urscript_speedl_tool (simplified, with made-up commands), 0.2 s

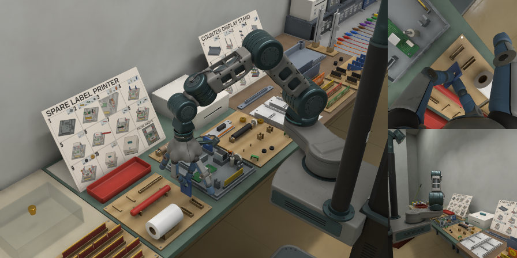R -10 1031 1187, 5 100 -5, -65 -1 -76, 0, tips 0 -8 156, 103 0 153, 0 11 157, -103 0 153. Base. Camera 1130, 1 58 82, 100 -2 0

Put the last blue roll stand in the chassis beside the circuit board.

speedl(in_tool([-0.173, -0.183, -0.014, -0.01, -0.01, 0.05]), a=5)
rq_move(255)
set_thumb([0.000, 0.000, 0.000])
set_index([-0.012, 0.000, 0.007])
set_middle([0.000, 0.000, 0.000])
set_ring([0.022, 0.000, 0.009])
set_base([0.000, 0.000, 0.00])
